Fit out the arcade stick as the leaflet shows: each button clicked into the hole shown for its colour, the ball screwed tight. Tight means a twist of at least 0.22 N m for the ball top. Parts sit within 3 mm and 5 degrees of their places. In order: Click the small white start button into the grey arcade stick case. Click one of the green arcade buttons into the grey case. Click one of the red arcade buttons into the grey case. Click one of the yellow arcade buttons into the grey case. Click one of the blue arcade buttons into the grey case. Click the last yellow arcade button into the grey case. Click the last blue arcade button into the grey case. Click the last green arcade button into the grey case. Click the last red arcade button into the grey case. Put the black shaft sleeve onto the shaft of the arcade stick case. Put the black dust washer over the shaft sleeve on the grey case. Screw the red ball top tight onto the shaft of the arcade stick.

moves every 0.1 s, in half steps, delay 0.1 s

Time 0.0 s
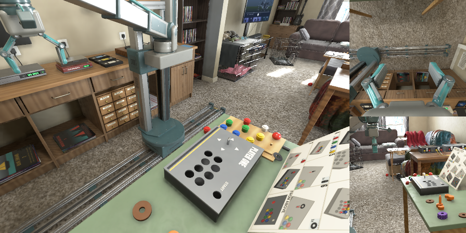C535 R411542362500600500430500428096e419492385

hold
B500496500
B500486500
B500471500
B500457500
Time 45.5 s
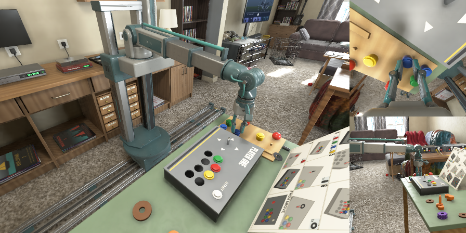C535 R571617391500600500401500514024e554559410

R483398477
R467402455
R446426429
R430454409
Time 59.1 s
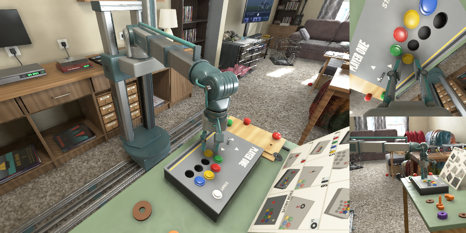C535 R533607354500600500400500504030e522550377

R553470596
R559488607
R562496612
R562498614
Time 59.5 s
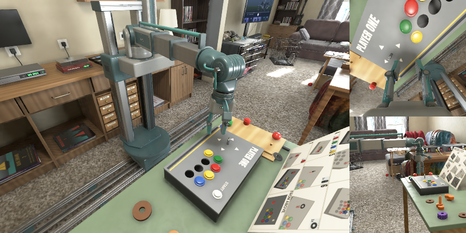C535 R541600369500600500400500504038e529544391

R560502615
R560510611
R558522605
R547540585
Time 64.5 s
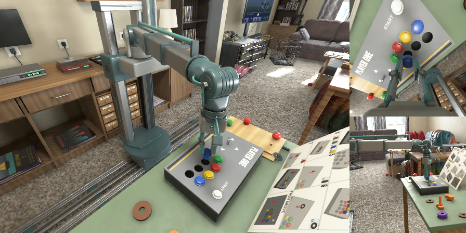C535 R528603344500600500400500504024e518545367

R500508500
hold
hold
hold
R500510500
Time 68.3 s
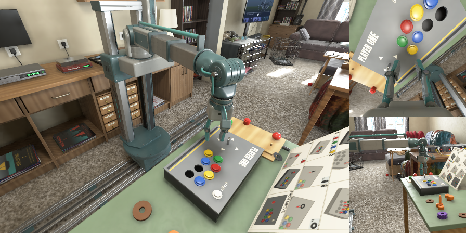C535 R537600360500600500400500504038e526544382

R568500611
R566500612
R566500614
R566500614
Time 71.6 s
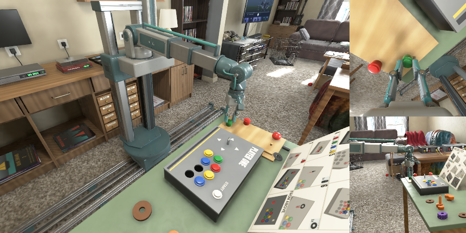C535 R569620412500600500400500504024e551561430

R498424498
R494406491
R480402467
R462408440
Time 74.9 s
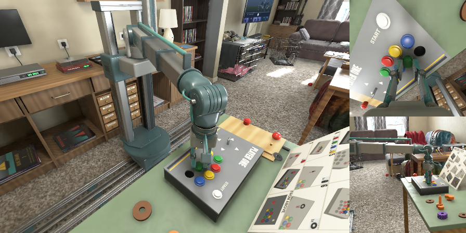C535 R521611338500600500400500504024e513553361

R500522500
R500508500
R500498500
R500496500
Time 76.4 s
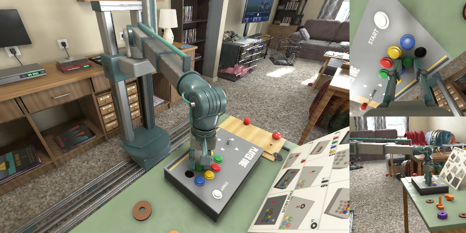C535 R521612338500600500400500504030e512555361

R518440519
R536438540500500500508
R559450566
R577470583
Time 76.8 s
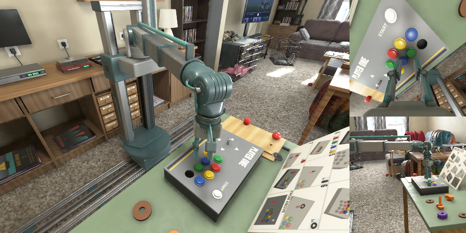C535 R525603342500600500400500504030e515547364

R587488596
R590496597
R588500599
R590500597
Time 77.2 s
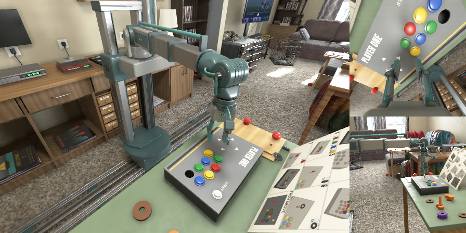C535 R540600358500600500400500504038e527544379

R590500599
R590500599
R590500599
R590500599
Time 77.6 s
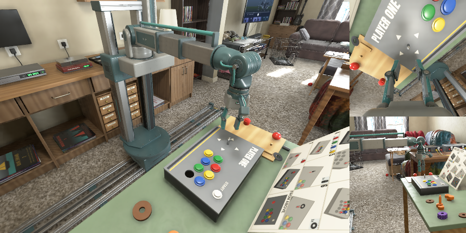C535 R556600376500600500400500504038e540544394

R590500597
R590500597
R590500599
R590502599
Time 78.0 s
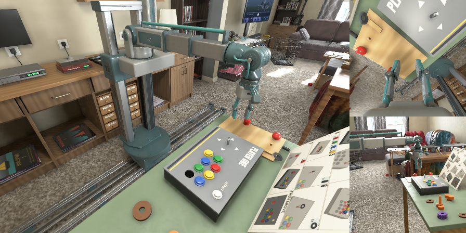C535 R572600393500600500400500504038e553544410

R588510597
R583522592
R567540575
R548554552
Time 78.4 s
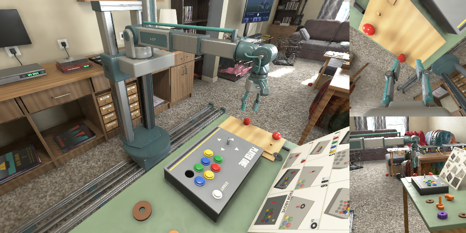C535 R587602409500600500400500504038e567545425

R526556528
R510548512
R503530504
R500518500
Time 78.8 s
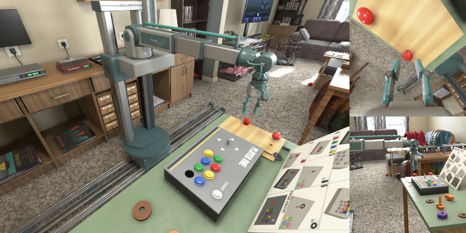C535 R591611415500600500400500504038e572553431

R500508500
hold
hold
hold
R500520498
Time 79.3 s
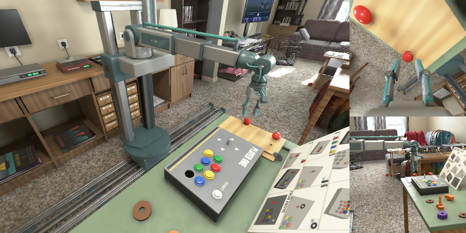C535 R591613415500600500400500504038e572555431

R500538498
R500544498
R500536498
R500520500
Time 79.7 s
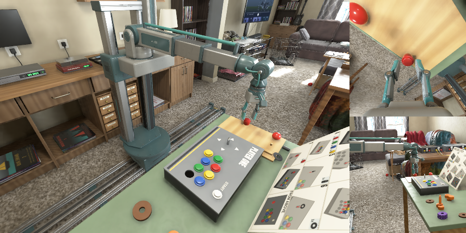C535 R591619414500600500400500504038e572559430

hold
R500502500
R500500500500500500474
hold
hold
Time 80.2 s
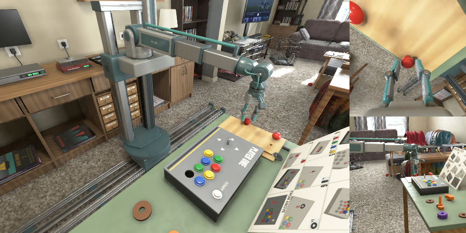C535 R591621414500600500400500504038e572562430

hold
hold
hold
hold
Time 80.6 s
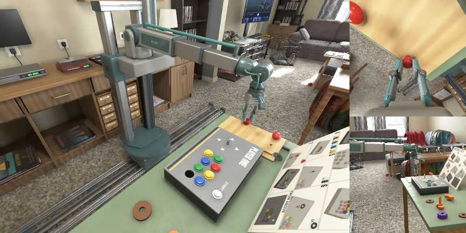C535 R591620414500600500400500504024e572561430

hold
R500478500
R500454500
R498424498
R493406493
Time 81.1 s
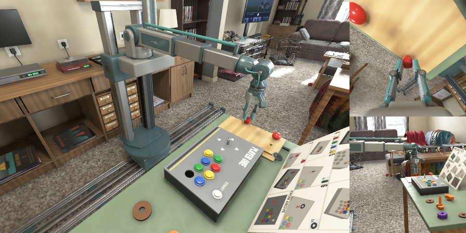C535 R591617414500600500400500504024e572559430

R472402471500502500500
R449410446
R426436422
R414464408500502500500
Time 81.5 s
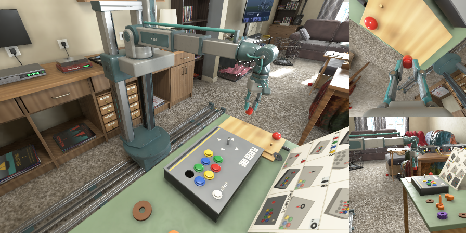C535 R587601410500600500400500505024e568545427

R406484402
R403492398
R403492398500502502500
R403494398
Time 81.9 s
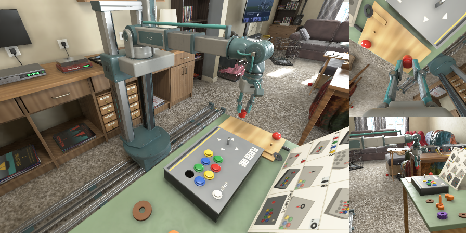C535 R572596394501600500400501505024e555540412

R403494398
R403494398498502500500
R403494398
R403494398498502500500
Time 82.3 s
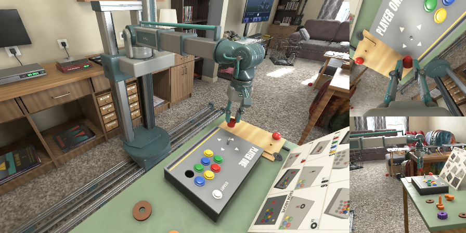C535 R555595376500600501400500506024e541539396

R403494398
R403494398
R403494398500502500500
R403494398
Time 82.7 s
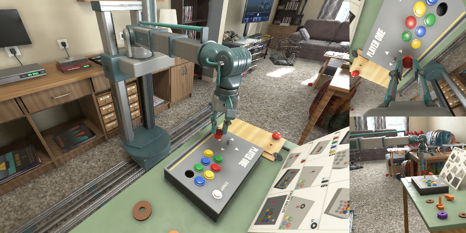C535 R538594358500600500400500507024e526538380

R403500398
R407510404498502502500
R422530421
R444546441
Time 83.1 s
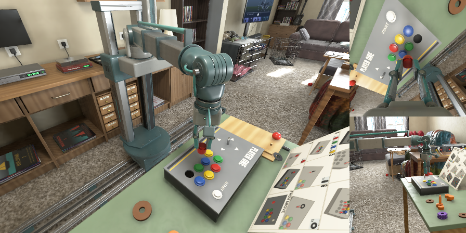C535 R521594340500600500400500508024e512538363

R469552467500502500500
R487546484
R495532497
R500518500
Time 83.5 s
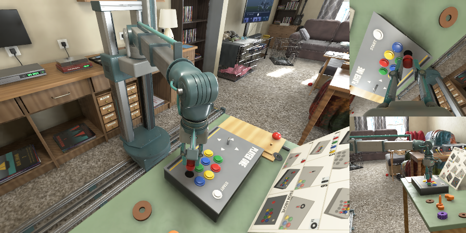C535 R513602332500600500400500509024e505545356

R500508500
hold
hold
hold
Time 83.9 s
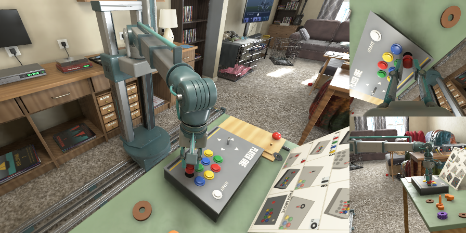C535 R513604332500600500400500510024e505547356

R500510500
R500522498
R500532498
R500536500
R500536500
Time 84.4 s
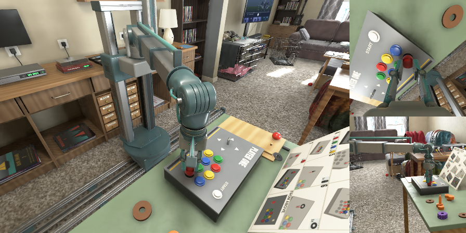C535 R513607332500600500400500510024e505550356

R500534500
R500530500
R500522500
R500506500
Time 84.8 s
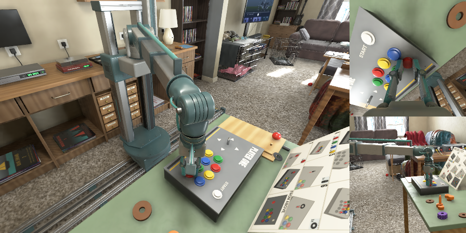C535 R513613332500600500400500510024e505555356

R500498500
R500496500
hold
hold
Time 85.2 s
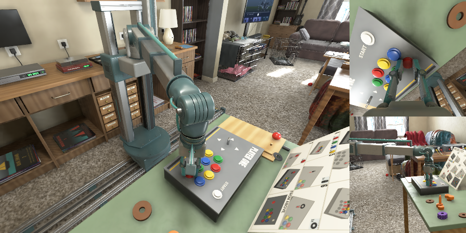C535 R513613332500600500400500510024e505555356

R500496502500500500514
R500496502500500500506
hold
R500498500
hold
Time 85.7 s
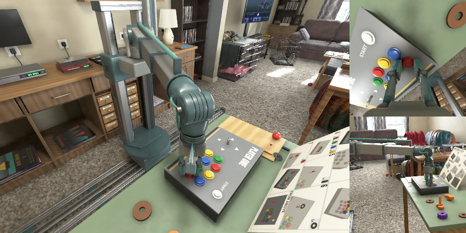C535 R513612332500600500400500510030e505555356

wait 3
R502482502
R509462502498498500500
R533452512494490501500
R562458525488482500503
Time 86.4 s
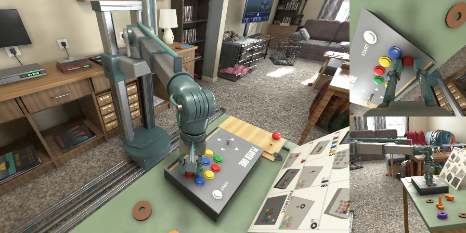C535 R514610332500600500400500509030e506552356

R592472536484478501500
R608486543482476499500
R616496545484476499495
R619500549484474499500
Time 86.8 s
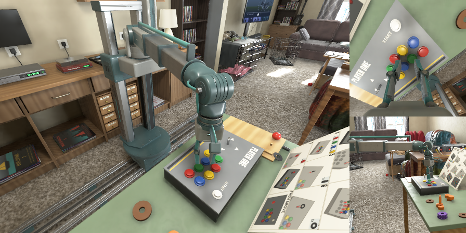C535 R527604337500600492400500498033e517547365

R619500549483474497500
R619498549483474497506
R621498546483476495500
R621500546483476495500
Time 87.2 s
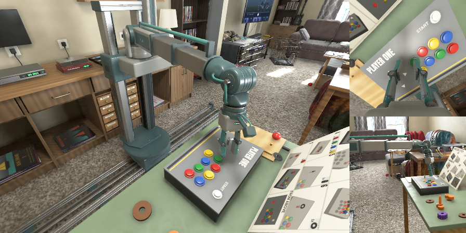C535 R548604346503598482402500482028e534548378

R621500546483476495500
R619500549483474495500
R619498549484474493500
R621498548484474493500
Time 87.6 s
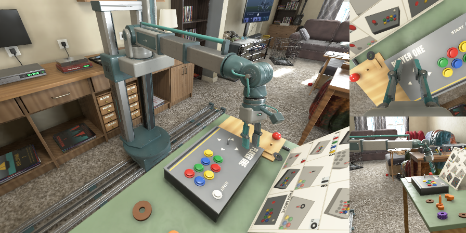C535 R569604354509596472405499468028e550549390

R621498548484474491500
R621500548484474491500
R621500548484476491500
R621502546486476490500
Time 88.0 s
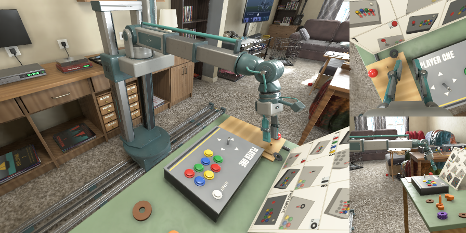C535 R590604362518592465412500453028e564551401

R616516545486474488500
R608534543486474488500
R580554534488478490500
R553566523493484493500
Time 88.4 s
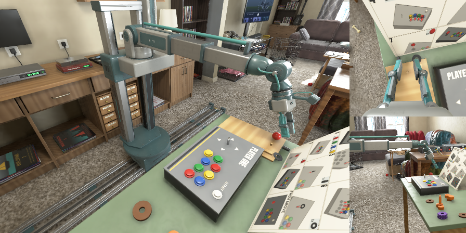C535 R611606370529587461420500441028e576555410

R524562510495490495500
R509550504
R500532500
R498518500
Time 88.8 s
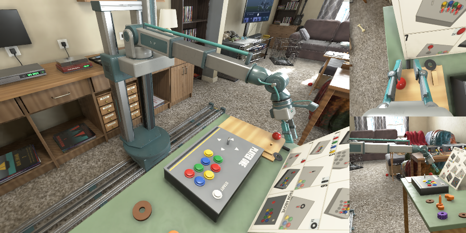C535 R618616373535585460424500435028e580566413

hold
R500502500
hold
hold
R500520500
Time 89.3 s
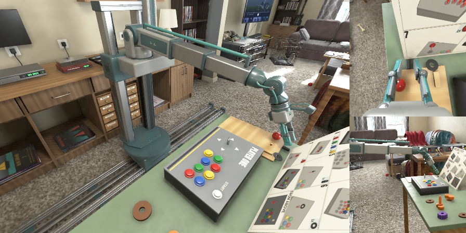C535 R618619373535585460424500434028e579568413

R500538500
R500546500
R500540500
R500526500
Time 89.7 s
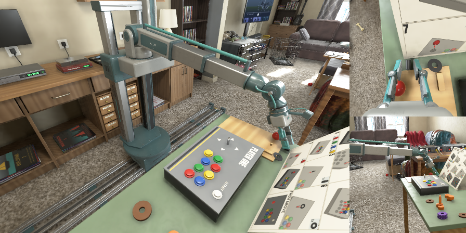C535 R618625373535585460424500434028e580572413

R500514500
hold
hold
R500502500500500500478
hold
